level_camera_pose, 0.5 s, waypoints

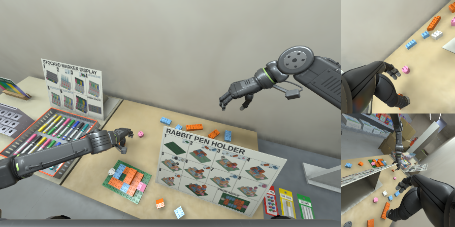R 222 370 321, 0 100 0, -100 0 7, 51, tips 13 8 105, 20 71 105, 6 71 105, -8 34 55, -18 33 50. L -209 608 306, 0 100 0, -24 0 -97, 51, tips 12 -7 104, 20 -71 105, 6 -71 105, -8 -34 55, -18 -32 50. Base. Head 0 52. Camera 703, 0 78 62, 100 0 0
R555593330500600500400500507051t500500500i500500500m500500500r500500500l500500500 L448652326500600500476500403051t500500500i500500500m500500500r500500500l500500500 B500500500 E500500

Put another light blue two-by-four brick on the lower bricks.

R556593330500600500400500507052i501501500l501500499 L486657365500600500460500408052m500499501 E501501
